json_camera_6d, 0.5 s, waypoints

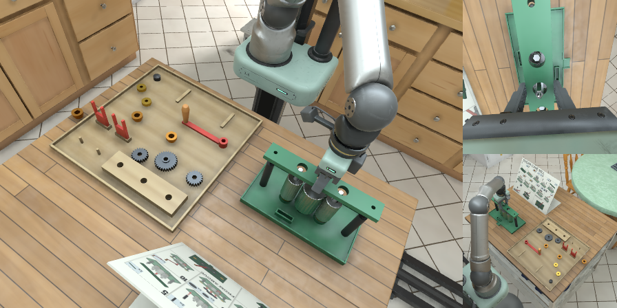R 200 54 675, -10 58 81, 54 -65 53, 46. Base. Camera 718, 10 -58 -81
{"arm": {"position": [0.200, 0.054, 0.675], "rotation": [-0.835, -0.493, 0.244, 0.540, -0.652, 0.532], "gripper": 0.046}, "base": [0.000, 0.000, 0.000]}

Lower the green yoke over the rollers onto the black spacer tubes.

{"arm": {"position": [0.198, 0.054, 0.676], "rotation": [-0.835, -0.495, 0.242, 0.540, -0.650, 0.534], "gripper": 0.036}, "base": [0.000, 0.000, 0.000]}
